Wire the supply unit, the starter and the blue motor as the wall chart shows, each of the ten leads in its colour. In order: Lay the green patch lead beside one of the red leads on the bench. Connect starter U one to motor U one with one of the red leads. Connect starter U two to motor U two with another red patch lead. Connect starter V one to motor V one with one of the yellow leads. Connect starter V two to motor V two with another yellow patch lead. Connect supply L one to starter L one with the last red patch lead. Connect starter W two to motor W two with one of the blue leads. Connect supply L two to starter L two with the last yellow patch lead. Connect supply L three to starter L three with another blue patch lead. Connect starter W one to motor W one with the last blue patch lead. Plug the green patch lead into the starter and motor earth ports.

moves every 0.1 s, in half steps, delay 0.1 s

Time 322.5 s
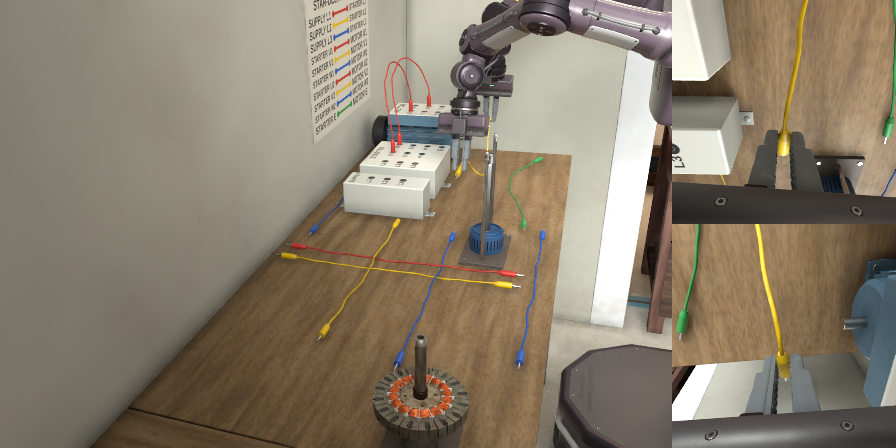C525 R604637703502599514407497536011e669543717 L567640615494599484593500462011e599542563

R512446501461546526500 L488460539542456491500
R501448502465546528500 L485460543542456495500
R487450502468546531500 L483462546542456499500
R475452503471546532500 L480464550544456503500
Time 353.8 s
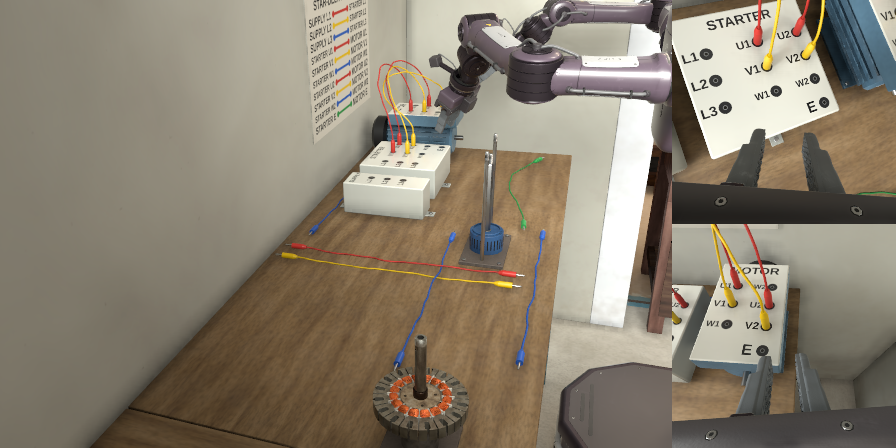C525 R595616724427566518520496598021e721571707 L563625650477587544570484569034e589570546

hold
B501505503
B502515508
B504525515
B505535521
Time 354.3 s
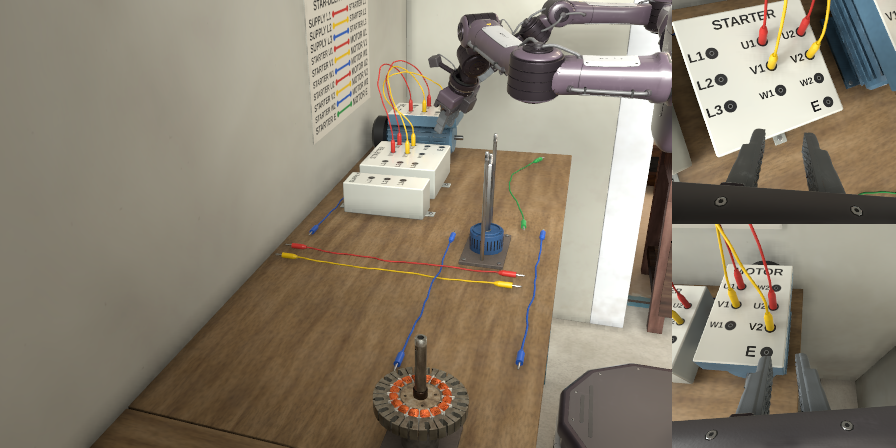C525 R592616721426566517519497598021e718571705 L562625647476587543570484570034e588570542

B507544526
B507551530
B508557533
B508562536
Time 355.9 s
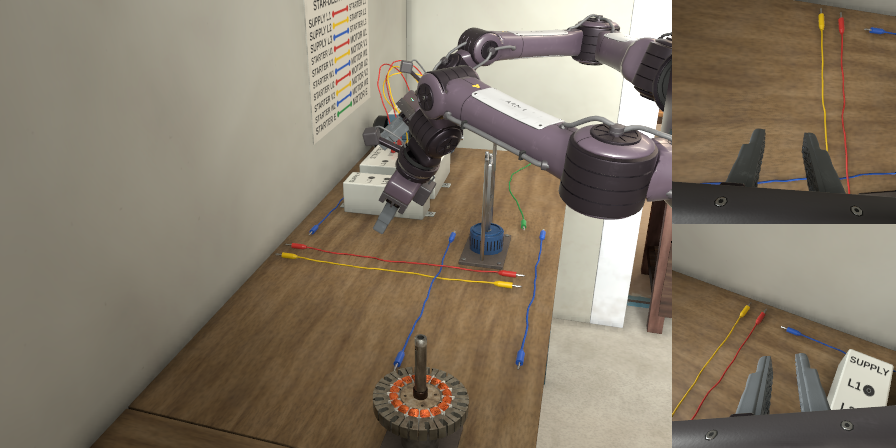C525 R519616591425566490484496599021e643571622 L516625510463587533541484590034e578570424

hold
hold
hold
hold
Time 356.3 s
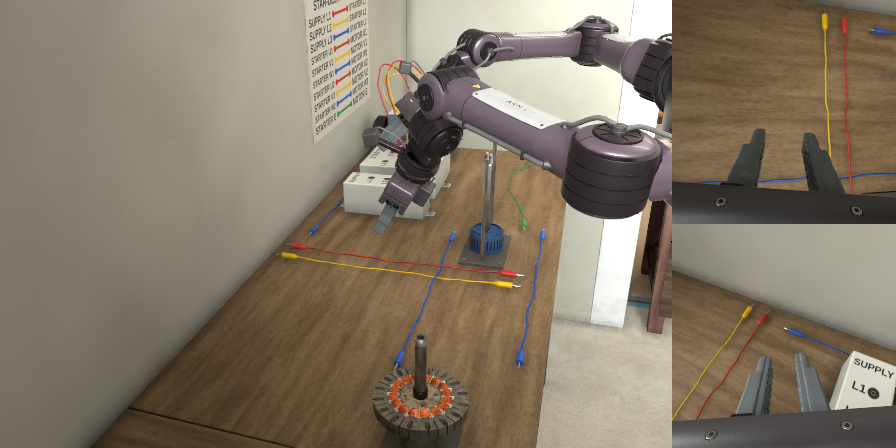C525 R519616591425566490484497599021e642571621 L516625511463587532541484590034e578570423

hold
hold
hold
hold
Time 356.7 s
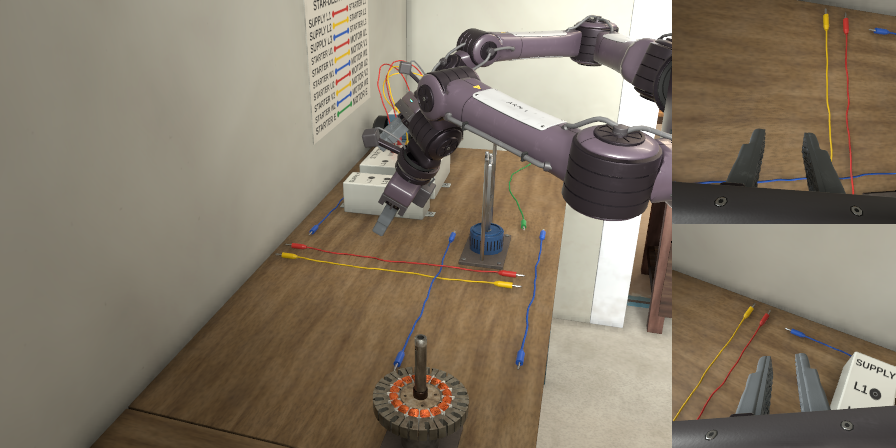C525 R519616590425566490484496599021e642571621 L516625510463587532540484590034e578570423

L504498498500500500506
R504498498 L516500501497496495500
R506500499 L532504507494492487500
R511504504501498497500 L557510517490486476500e497470553
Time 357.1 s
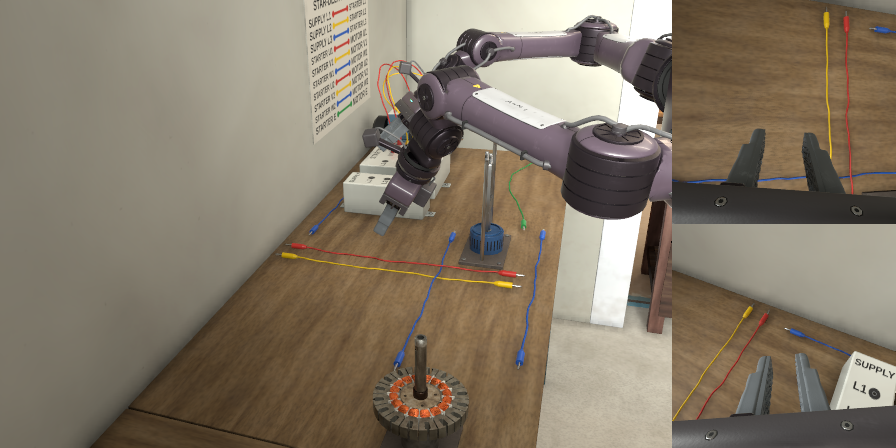C525 R519616590425566490484496599021e642571621 L517626510464588531539484591034e578569424

R513508509500496496500 L581516525487480464500e500452569
R514508511498496496500 L595520529484476459500e505454582
R518510509500494496500 L603524532484474454500e510464589
R519512511502494495500 L604528531485474452500e515472590
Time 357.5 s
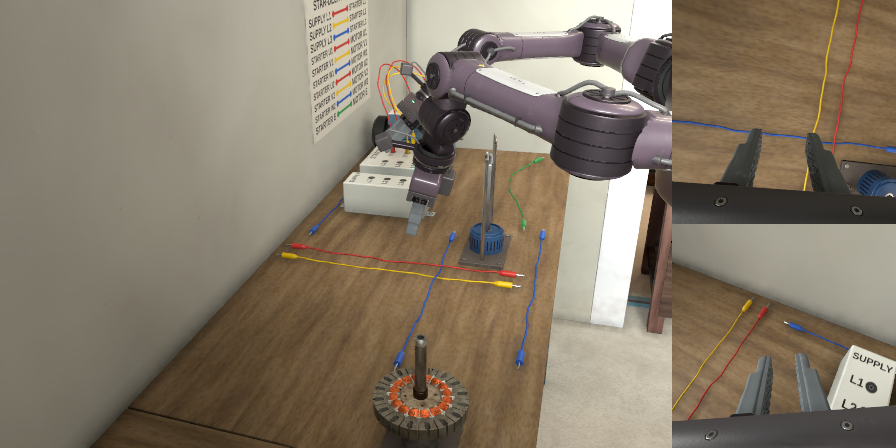C525 R520617592427567489482497598021e644572621 L530628514479596521525485596040e578561437

R519510511500494496500 L604528529489476450500e517480581
R520512513500494496500 L602530530491478451500e516498570
R523516515501492493500 L600534531494478452500e515510562
R528520520501492493500 L597542530497478453500e511524550
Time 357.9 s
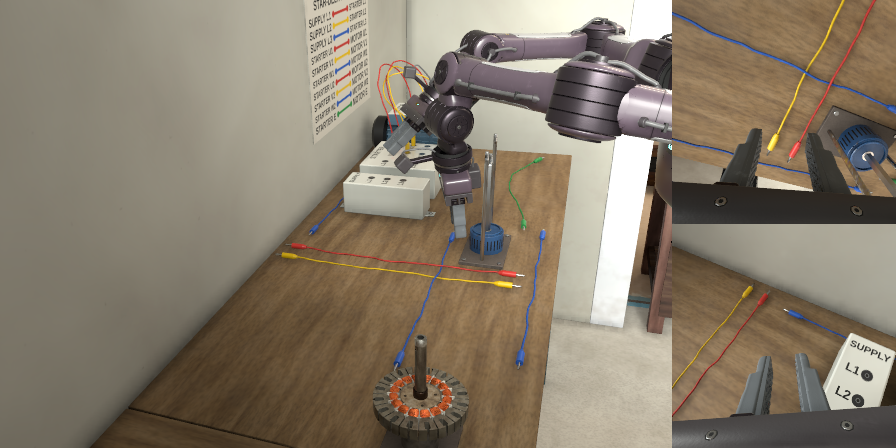C525 R525621595430570485477498597021e647573621 L555636523517598510499490600040e581557453

R528520522501492493500 L588548526499480456500e504532531
R530522521500490491500 L572552520500484464500e504532522
R529520519500490491500 L552552515501490475500e500534518
R523516515501494493500 L529540506502494486500
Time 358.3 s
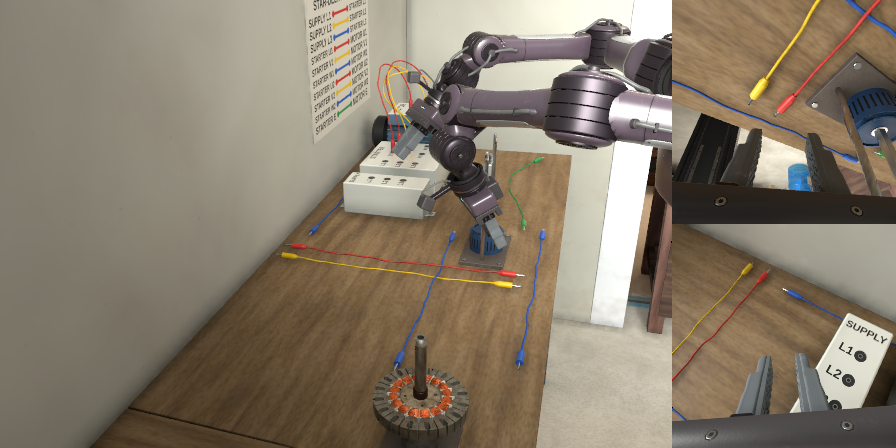C525 R530626600436574481470499595021e650573621 L573646529545588512482496598040e582563459

R516510510500496496500 L513526500
R509504505 L505512497502500499500
hold
hold
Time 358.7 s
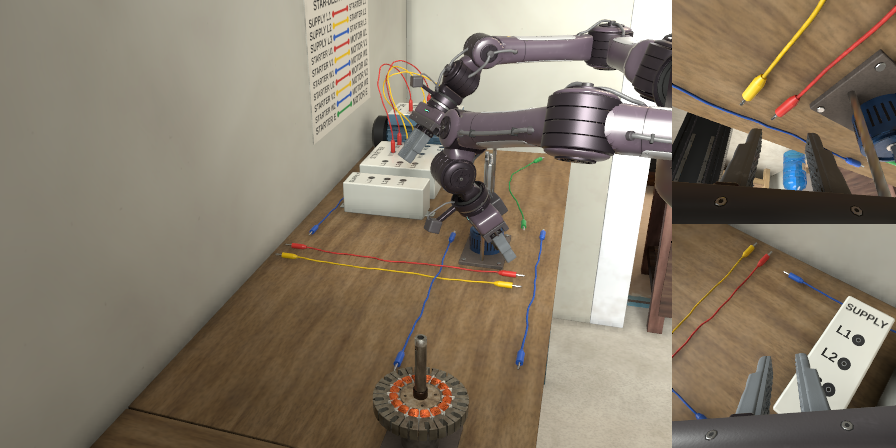C525 R534629603439576478466500594021e651574621 L577653531551585514479496598040e582568460

L504498498500500500500
hold
L504500498500500500494
L505506497
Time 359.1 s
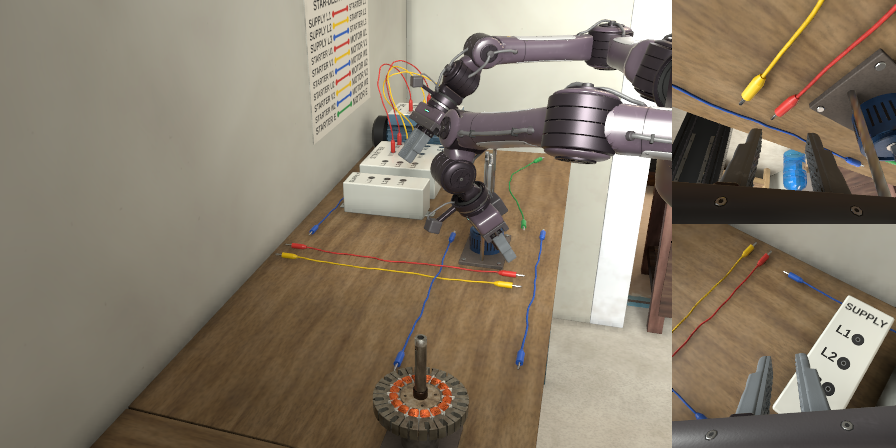C525 R534629603439576478466500594021e651574621 L577653531551585514479496598040e582568460

L508514498500502500500
L509522500500504500500
L512530501500504500500
L511534499500504500500
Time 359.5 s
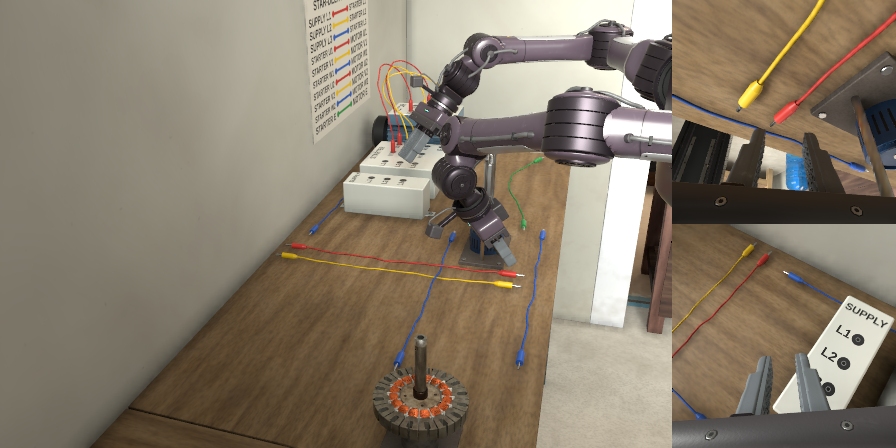C525 R534629603439576478467500594021e651574621 L578657531552585513481497598034e582569461

L509530500501504502500
L506518499
L505508497
L503502496500500500500
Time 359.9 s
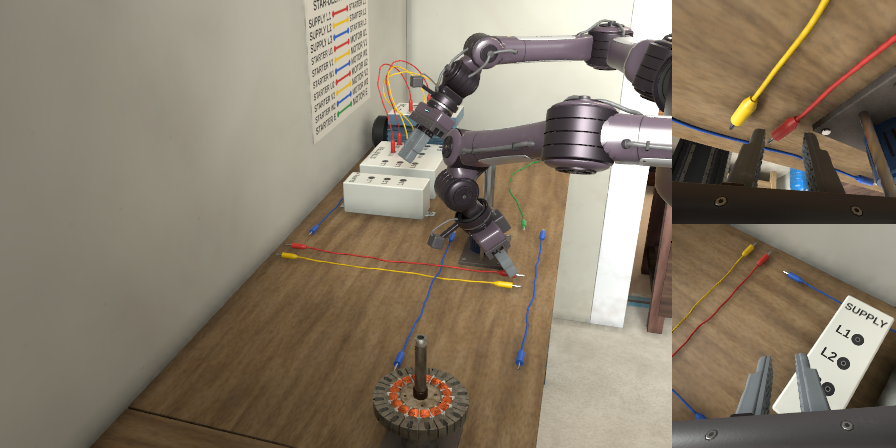C525 R534629603439576478467500594021e651574621 L579663532552585512483496598034e583573463

hold
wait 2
R504500498 L503500496
R503508496e494510501 L503508496e504510507
R503516496e494518501 L504516498e504518507
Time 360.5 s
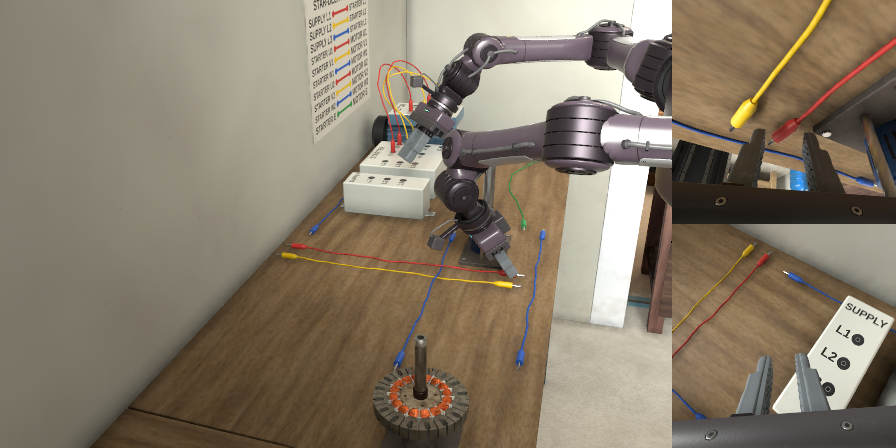C525 R534629603439576478466500594021e651574621 L579663532552585512483496599034e583573464

R502510499e494514501 L504512498e504516507
hold
hold
hold
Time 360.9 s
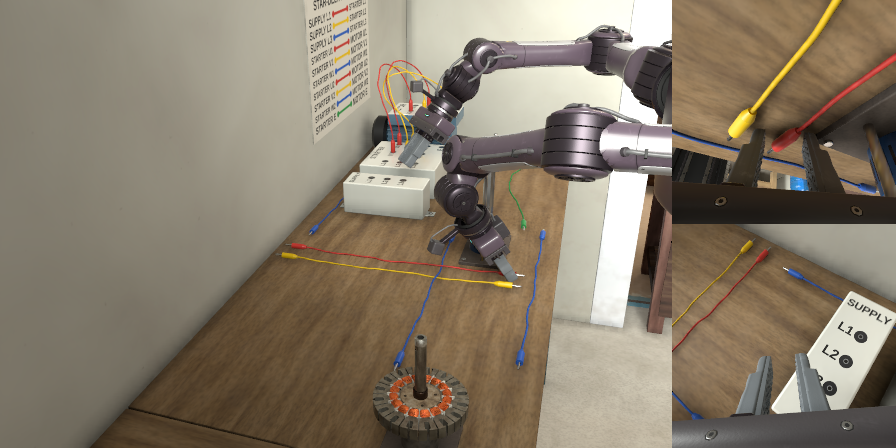C525 R534631603439576478466500594021e651577621 L579665532552585512483497599034e583576464

hold
L503498496500500500466
hold
hold
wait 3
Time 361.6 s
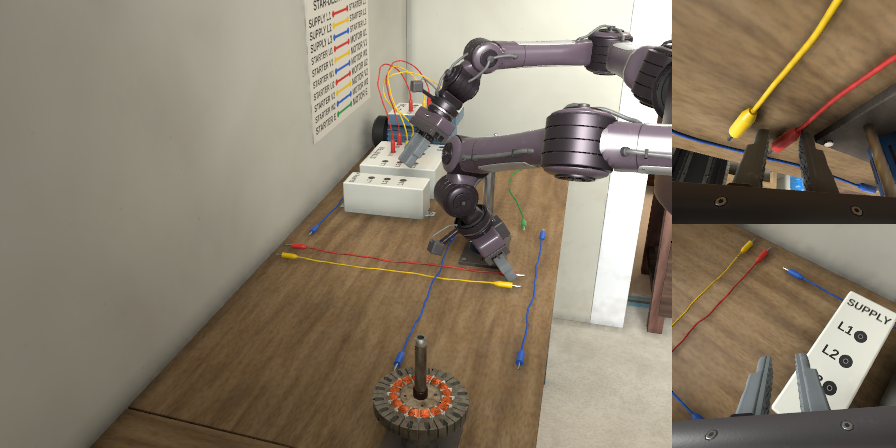C525 R534631603439576478467500594021e651577621 L579665531552585512483496599020e583576464

hold
hold
hold
hold
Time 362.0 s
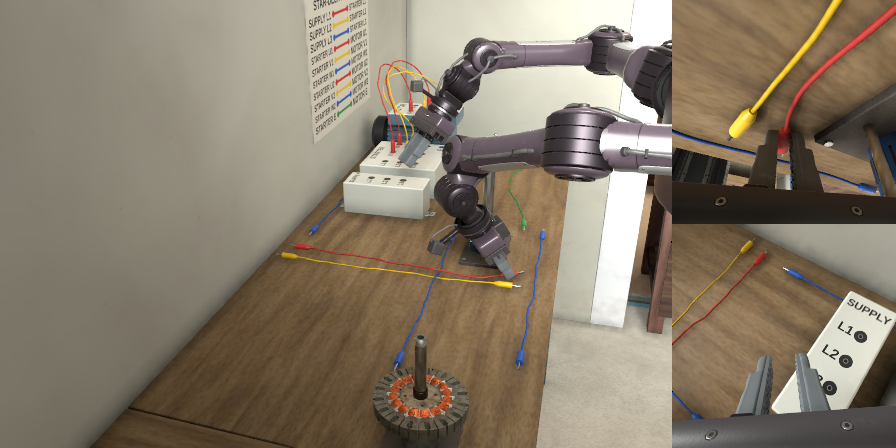C525 R534631603439576478467500594021e651577621 L579665531552585512483496599011e583576464

R494500492503494496500 L504494498
R486502485505486493500 L503488496
R474504475510476488500 L502482490501502502500
R464508467516466483500 L500476482501504502500
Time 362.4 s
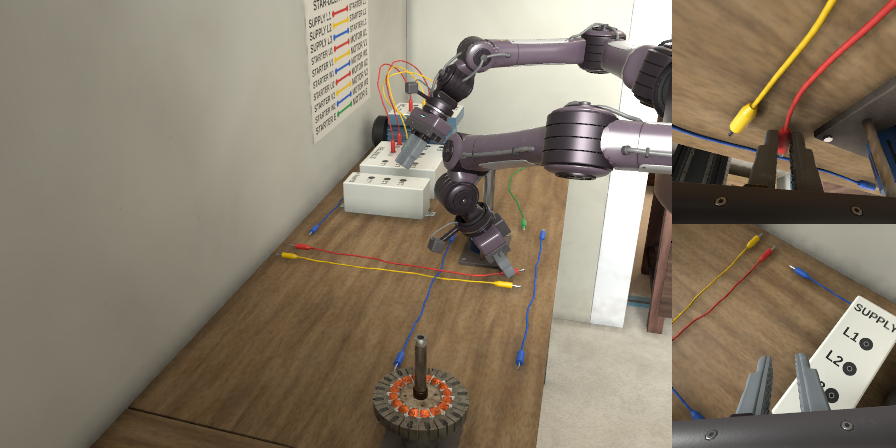C525 R532632602443578477462500592021e647575621 L579664531552585512483496599011e583575463

R457510457519458480500 L498472472501506502500
R456512450523452478500 L497474462500510504500
R459512449525450479500e373460446 L495478449500514504500
R463510447527450482500e381460434 L492480437501516506500
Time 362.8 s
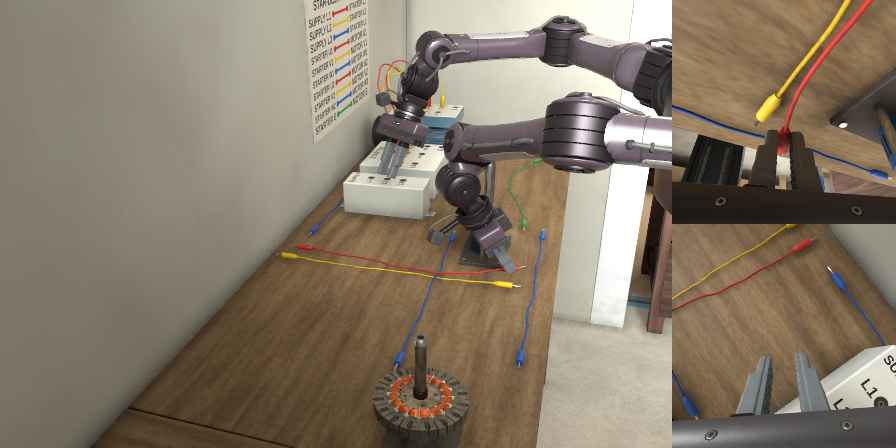C525 R521635592466590474431495573021e623569616 L578659525550586509490496599011e581570458

R467506447529452486500 L490484425502520508500
R472510443529452486500 L489488414502522508500
R474512442531450487500 L486492404502526508500
R476512438533450490500e420468401 L482496395503528510500
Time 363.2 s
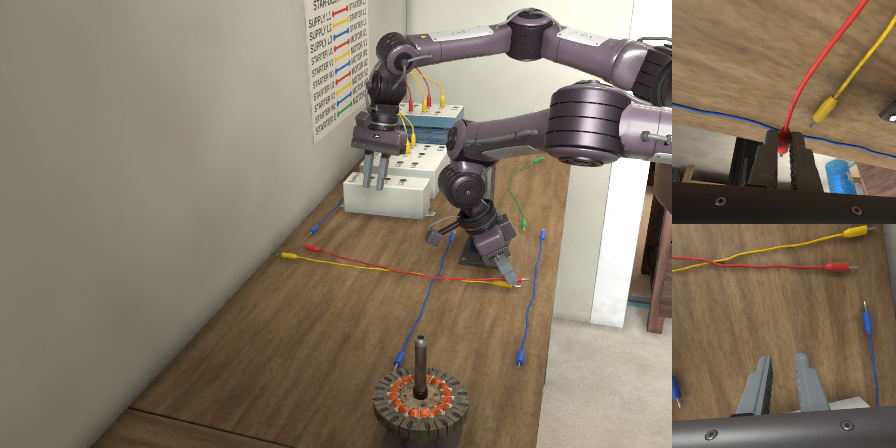C525 R514638580485598485409492540021e600562601 L575656508546589503506494600011e579563447

R480510436532450493500 L481496389504532509500
R484506436533450495500 L484496385504536509500
R487510433534450497500 L482494386502540508500
R491510431536452500500 L482494386499542507500
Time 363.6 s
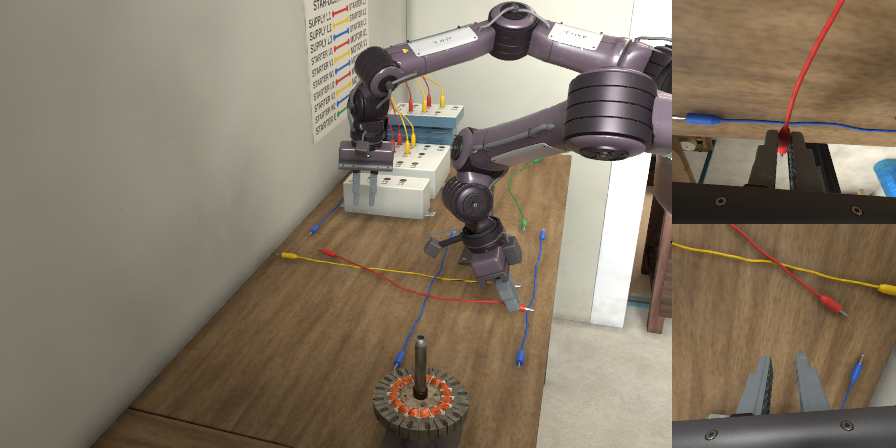C525 R509640567493600506400493501021e587556582 L570655484539592495531492595011e580555432

R494512429535452503500 L480492387498546505500e517456472
R498510428533452504500 L481490384497550504500e519454480
R503510425535454507500 L479488385497552504500e517466476
R505510424534456510500 L481488389495554504500e516478470
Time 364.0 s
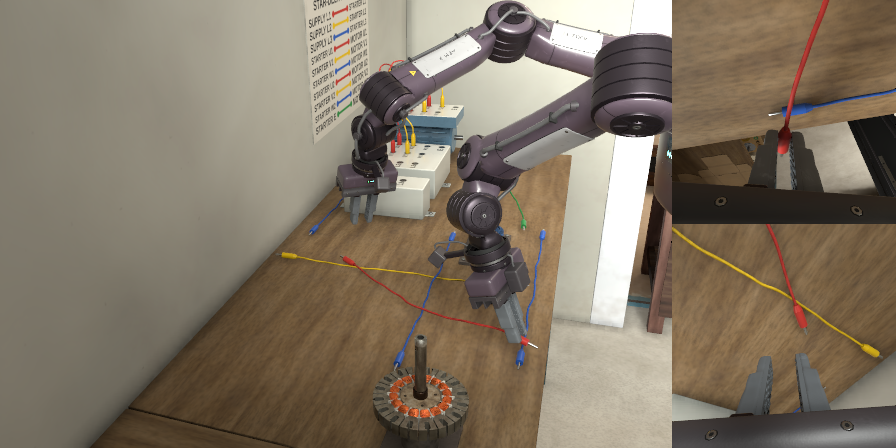C525 R507643551485595528407496463021e581554566 L565654459531593481563495577011e584546424

R507508432528460511500 L484488403493550504500e515480477
R509506445522468509500 L486488422493542504500e514478487
R508506463514478506500 L492490448495530503500e510482493
R507504479509488505500 L497494470496518502500
